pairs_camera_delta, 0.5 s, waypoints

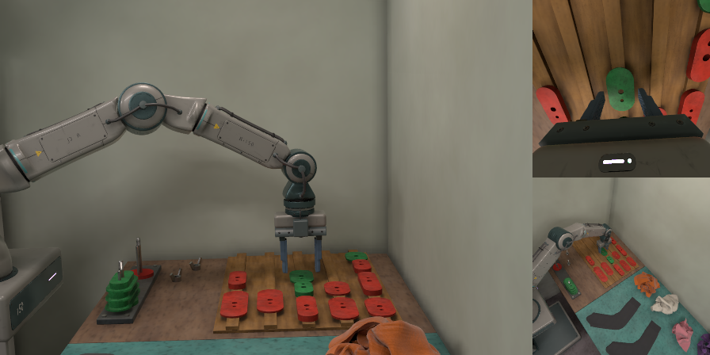R 77 196 1529, 4 99 16, 100 -3 -2, 61. Base. Camera 478, -3 -99 -16

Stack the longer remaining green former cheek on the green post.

position x=+1 y=+17 z=+2 rotation rx=+0.0 ry=-0.5 rz=-0.1 | base forward=+0 left=+0 turn_left=+0.0
